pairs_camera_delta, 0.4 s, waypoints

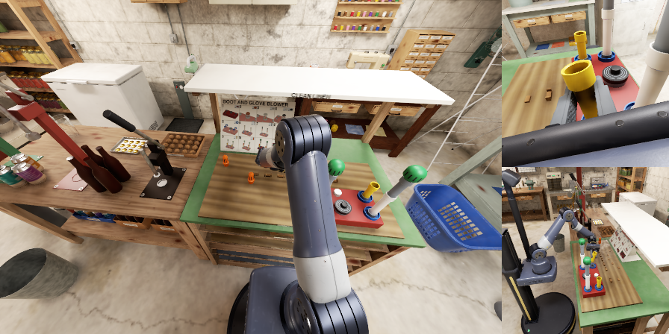R 268 36 702, 94 33 5, -16 58 -80, 25. Base. Camera 703, 0 -68 -73

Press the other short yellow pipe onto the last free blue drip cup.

position x=+10 y=+21 z=-2 rotation rx=+8.9 ry=+8.0 rz=-8.5 grip=-24 | base forward=+0 left=+0 turn_left=+0.0
